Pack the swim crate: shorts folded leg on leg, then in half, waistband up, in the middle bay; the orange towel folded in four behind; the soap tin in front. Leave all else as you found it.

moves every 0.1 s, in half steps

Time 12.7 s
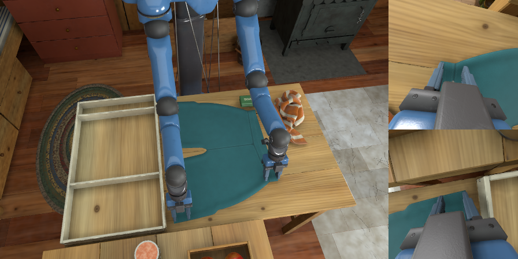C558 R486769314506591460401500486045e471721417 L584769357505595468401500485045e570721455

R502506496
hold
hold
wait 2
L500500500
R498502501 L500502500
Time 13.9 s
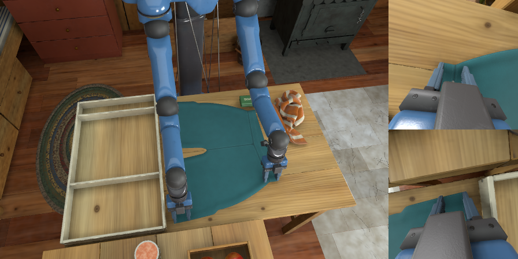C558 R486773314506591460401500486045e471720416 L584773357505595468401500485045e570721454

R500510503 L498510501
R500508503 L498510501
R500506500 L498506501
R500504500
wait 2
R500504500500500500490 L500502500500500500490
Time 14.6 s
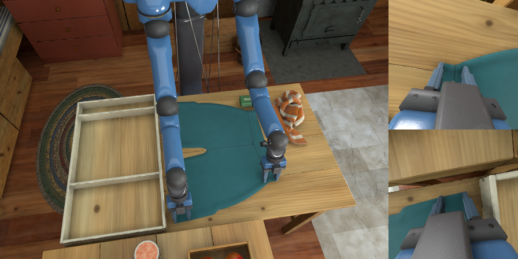C558 R486774314506591460401500486045e471720416 L584774357505595468401500485045e570722455

R500504500500500500490 L500502500500500500490
R500504500500500500490 L499504498500500500490
hold
L500502500500500500503
R500504500502500499503
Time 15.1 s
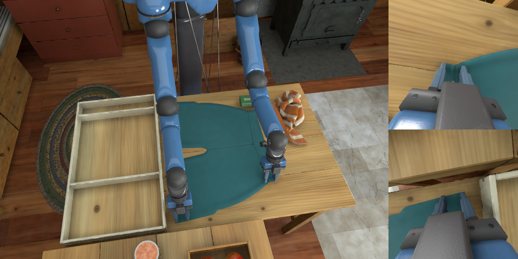C558 R486774314506591459401500486035e471720416 L584774357505595468401500485035e570722455

R500504500502500499494 L500504500500500500494
R501504502 L499504498
R504504502501500502490 L497504500501500502490
R506504500501500502490 L494504500501500502490
R508504501500500500490 L493504498500500500490
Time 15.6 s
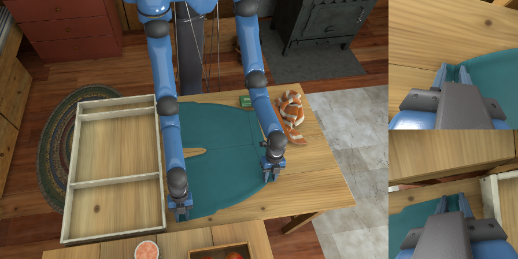C558 R487774314506591460401500486026e471720416 L583774357505595468401500485028e570722455

R510504502500500500490 L490504498500500500490
R511504501500500500490 L490504498500500500490
R511504501500500500490 L490504498500500500490
R511504501502500499490 L490504498501500502490
R508504501502500499491 L490504498501500502491
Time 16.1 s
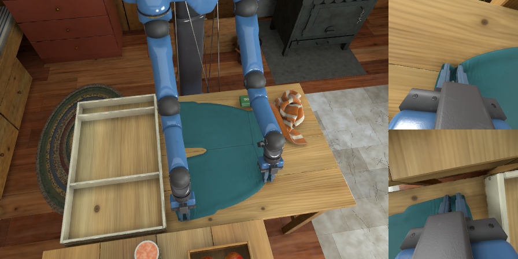C558 R489774314506591460401500486016e472720416 L581774357505595468401501485019e568722454

R508504501500500500491 L490504498500500500491
R507504502500500500493 L492504499500500500491
L494504500500500500495
R503504500500500500495 L497504500500500500495
L497504500501500502495
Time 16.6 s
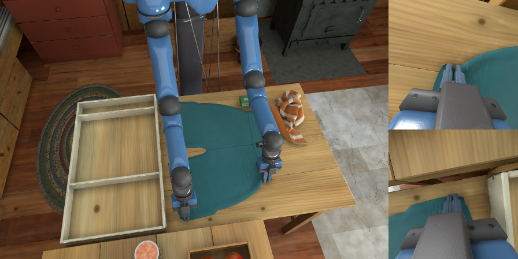C558 R491774315506591460401500486002e473720417 L579774356505595468401501485010e568722454

hold
hold
hold
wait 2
R498496504 L500496503
R498486510 L498488507
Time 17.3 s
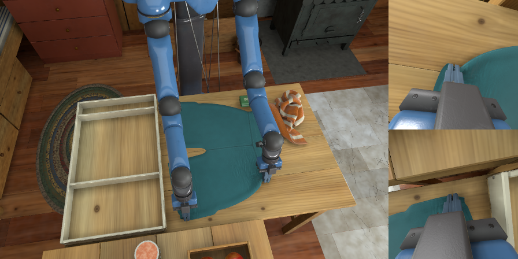C558 R491773315506591460401500486002e473721417 L579774357505595468401500485003e568722454

R497478515 L498482510
R497474521 L498478513
R497474524 L499476517
R497474524 L497478518
R495472525498500501500 L497478521497500500500
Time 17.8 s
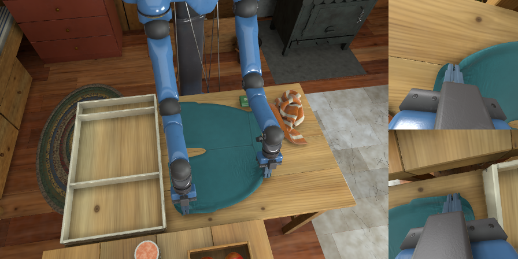C558 R490767320506591460401500486002e472729421 L578768360505595468401500485003e567727457

R495472528497500500500 L496478522496500498500
R495472534496500498500 L497478524496500498500
R494468539494500500500 L497476527494500500500
R494468542494500500500 L496476532
R494468545494500500500 L496476535497500500500
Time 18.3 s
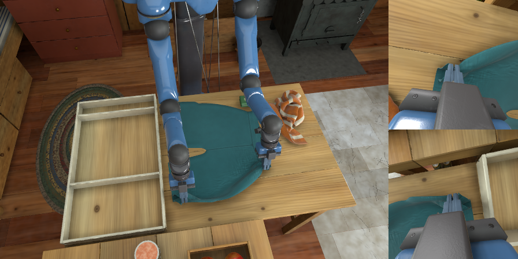C558 R489758330507589455401500486002e471738428 L577762368505593464401500485003e566736463

R494466548494500500500 L494476536496500498500
R493464551 L493476538496500498500
R492464555497500500500 L494476539494500500500
R492466555494498500500 L494478539
R496480535 L498486525
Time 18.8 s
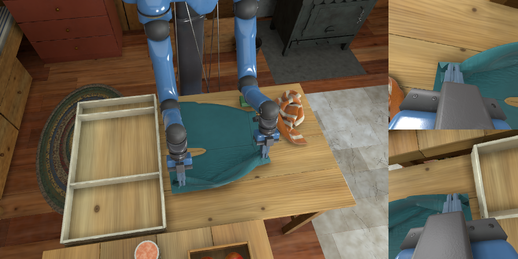C558 R486749345507587451401500485002e470747436 L576755378506591460401500485003e565744470

R499494511500500500500 L499494508500500500500
R502500499
hold
hold
hold
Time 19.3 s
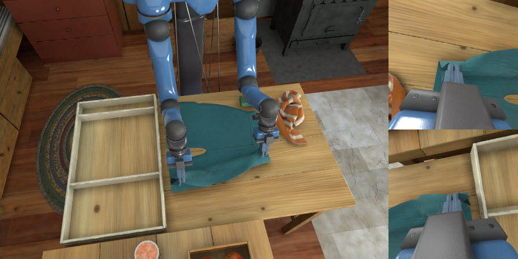C558 R486748346507587451401500485002e470747436 L576755379506591460401500485003e565744470

hold
R500496500 L501498502
R500498500
L500498500
hold
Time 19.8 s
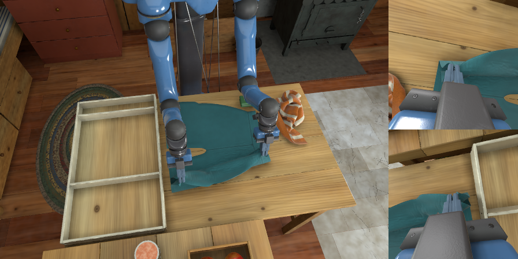C558 R486748346507587451401500485002e470747436 L576755379506591460401500485003e565744470

hold
hold
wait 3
Re498496504 L500500503e500496506
Re498492507 Le499492508
Re498490510 L500500500e499490508
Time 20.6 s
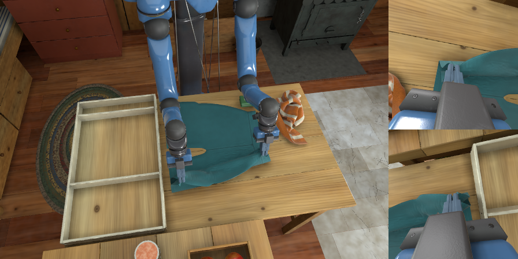C558 R486748346507587451401500485002e470746437 L576755379506591460401500485003e565743471

Re498490510 Le499488508
Re498486510 Le499486508
R498502501e498484513 Le499484511
Re496482514 Le499482511
Re497480515 Le499480514
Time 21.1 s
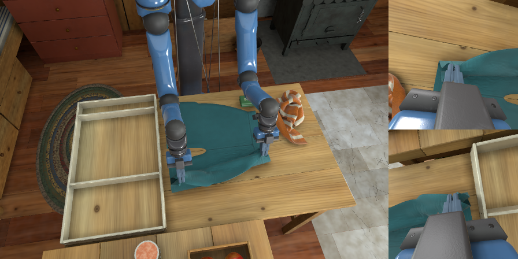C558 R486748346507587451401500485002e469742440 L576755379506591460401500485003e565738473

R501500502e497476515 Le499476514
Re497474515 Le499474514
Re497474515 Le499474514
Re497474515 Le499474514
Re497472515 Le499472514
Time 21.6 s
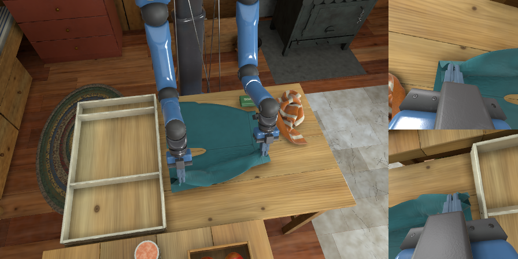C558 R487748346507587451401500485002e469735444 L576755379506591460401500485003e565731476

Re497470515 Le499470514
Re496470514 Le498470513
Re498470513 Le499470511
Re498470513 Le499470511
Re498468513 Le499468511
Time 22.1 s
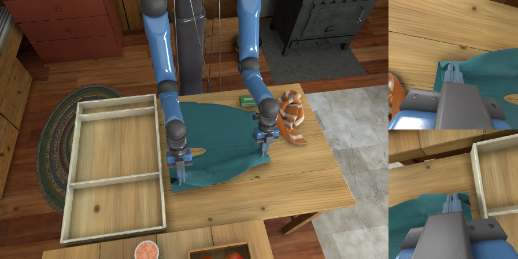C558 R486748346507587451401500485002e468726448 L576755379506591460401500485003e564722479

Re498466513 Le498466510
Re496466511 Le499466508
Re498466510 Le499466508
Re498466510 Le499466508
Re499466508 Le500466506
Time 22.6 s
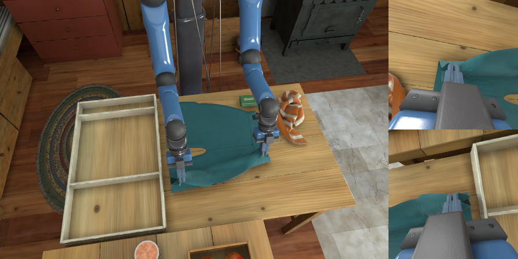C558 R486748346507587451401500485002e467717451 L575755379506591460401500485003e564712482

Re498466507 Le500466506
Re498466507 Le500464506
Re498464507 Le500462503
Re498468504 Le500466503
R500496500e500474503 Le500474503
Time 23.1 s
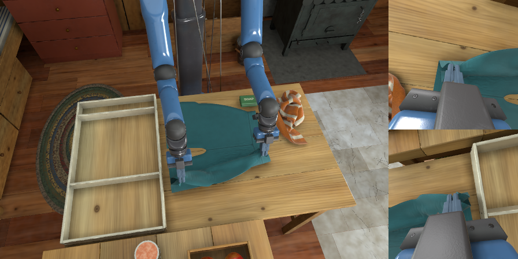C558 R486748346507587451401500485002e467707453 L575755379506591460401500485003e564702482

Re500480503 Le500480500
Re498484501 Le500482500
Re498486501 L500496500e500486500
Le500490500
hold
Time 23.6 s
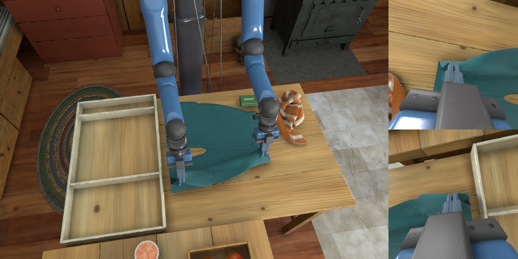C558 R486748346507587451401500485002e467703453 L575755379506591460401500485003e564698482

hold
hold
R496470520496500498500 L499484514494500500500
R493442541490500498500 L498468525490500498500
R491436548489500499500 L498464534487500498500
R491438548489500499500 L496464532487500498500
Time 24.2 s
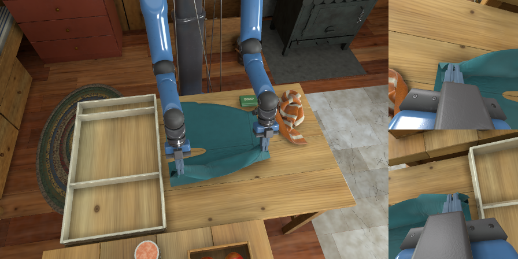C558 R485739353508584446401500485002e465707461 L575749383507588454401500485003e563703490

R492442546490500498500 L498468531487500498500
R491446545490500498500 L497472527487502498500
R493452543490500498500 L497476527487502498500
R491456545489500499500 L497476527487500498500
R492458546489500499500 L498478528487500498500
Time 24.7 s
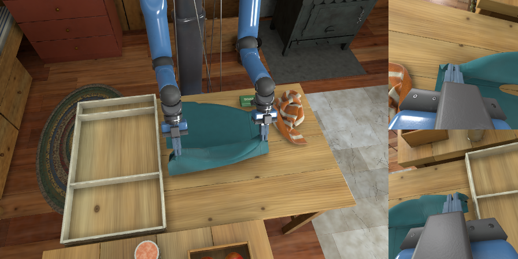C558 R483724366509577437401500485002e463712474 L574742392509582443401500486003e562709503

R492462546490500498500 L498482528487500498500
R491468548490502498500 L498486528489500499500
R491472548489502499500 L497488527489500499500
R492474546487500498500 L497488527487500498500
R492474546487500498500 L497488527487500498500
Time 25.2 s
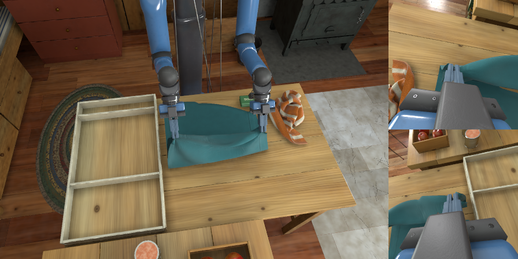C558 R481715379510570430401500486002e460714488 L573738399510575434401500486003e561713515

R491474548489500499500 L498488528487500498500
R491476548489500499500 L498490528487500498500
R491480548489500499500 L497492527487500498500
R492484549487500498500 L495494525486500499500
R492486549487500498500 L497496527486500499500
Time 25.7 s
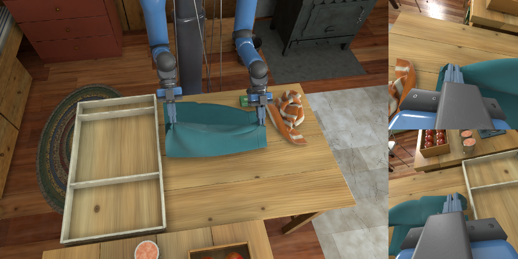C558 R478710393511562422401500486002e456714505 L573735407511566425401500486003e560715528

R494490545490500498500 L497496524489500499500
R495494528494500500500 L499496514493500498500
hold
hold
R500502497500500500500
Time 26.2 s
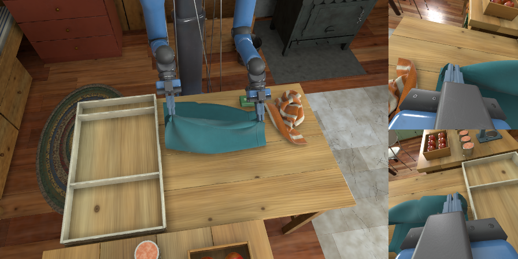C558 R477708399512558419401500486002e454713514 L572735410512561422401500486003e559715534

hold
hold
hold
hold
R500498500
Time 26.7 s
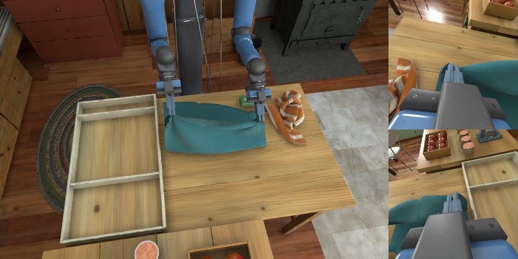C558 R477708399512558419401500486002e454713514 L572735410512561422401501486003e559715534

hold
hold
L498500501
hold
hold
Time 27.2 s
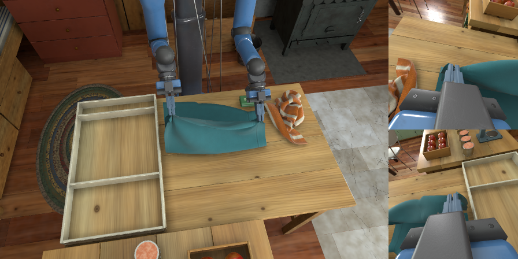C558 R477708399512558419401500486002e454713514 L572735410512561422401500486003e559715534

hold
hold
hold
hold
hold
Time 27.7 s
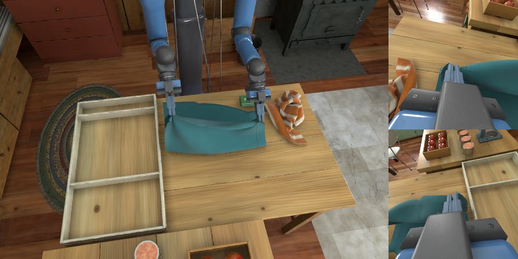C558 R477708399512558419401500486002e454713514 L572735410512561422401501486003e559715534

hold
hold
hold
hold
hold
